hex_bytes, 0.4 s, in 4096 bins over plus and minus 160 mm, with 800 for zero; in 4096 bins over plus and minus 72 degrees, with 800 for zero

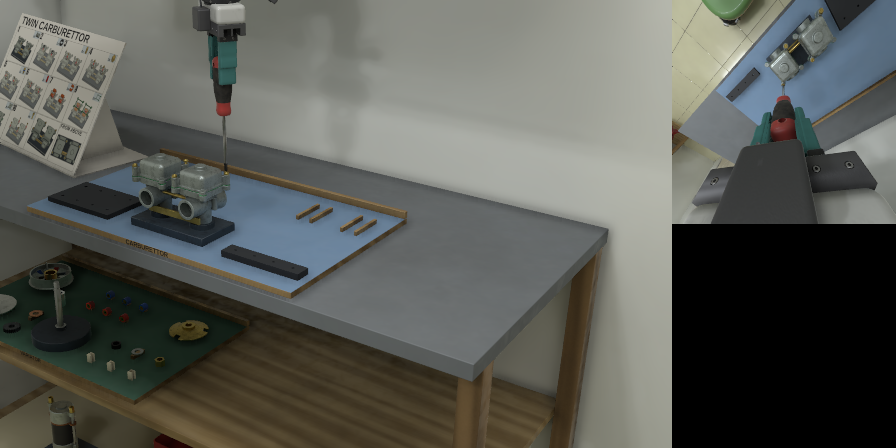R -182 402 1571, 0 100 0, -45 0 89, 31. Base. Camera 705, 1 39 92, 100 -2 0

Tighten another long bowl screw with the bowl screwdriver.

8017EC8008037FE291C53800800800
